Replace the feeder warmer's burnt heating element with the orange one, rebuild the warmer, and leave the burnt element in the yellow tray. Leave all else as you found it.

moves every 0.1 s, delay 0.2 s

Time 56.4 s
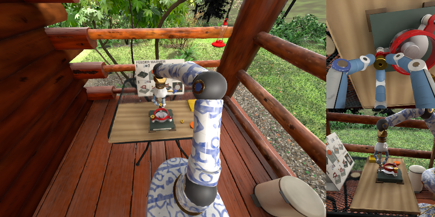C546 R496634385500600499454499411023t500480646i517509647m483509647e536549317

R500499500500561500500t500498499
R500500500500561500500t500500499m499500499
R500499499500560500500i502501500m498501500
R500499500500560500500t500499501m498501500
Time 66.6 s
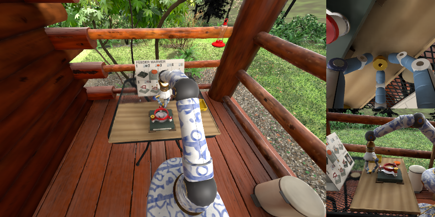C546 R502653404500600500482500598033t500475646i521512647m479512646e522562330

R496464489499541500500i502501500
R492466480500550500500
R489472472500552500500
R486479467499553500500
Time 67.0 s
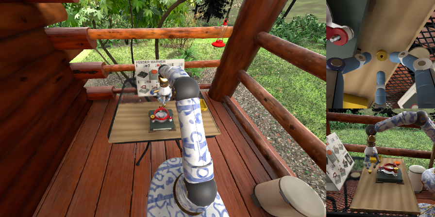C546 R501640401500600499524501597039t500473646i524513647m476514646e519555323

R485484464499553500500
R485488462499553500500
R485491461499553500500
R484494461499553500500
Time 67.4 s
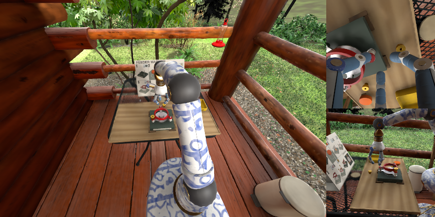C546 R496632389500600500580500560039t500473646i524514647m476514646e515548312

R483496461499553500500
R484497462499552500500
R485498464499549500500
R489499471499538500500
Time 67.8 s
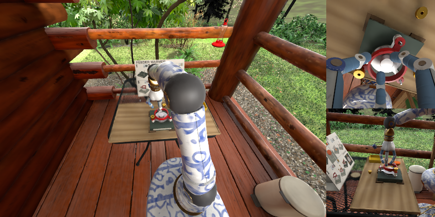C546 R488629370499600500597501476039t500473646i524514647m476514646e513539295

R492500481499526500500
R496500491499513500500
hold
hold
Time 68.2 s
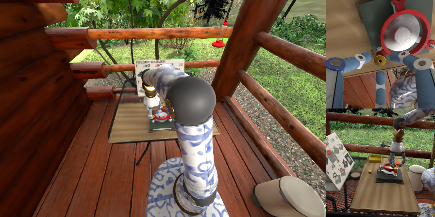C546 R484629360500600500575500434039t500473646i524514647m476514646e514537289

R500500500
R500505499500500500500
R501510499
R500511499
